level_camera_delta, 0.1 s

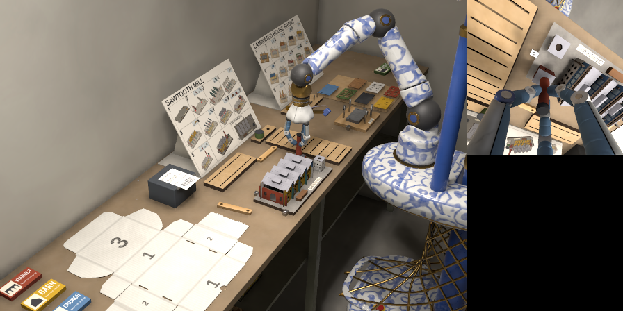R 216 1084 1825, 1 100 -1, -53 0 -85, 12, tips 0 -15 146, 10 6 146, -13 7 146. Base. Camera 1180, -1 53 85, 100 1 0

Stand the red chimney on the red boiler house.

R500500501502500501489t500512494i485491491m514490491
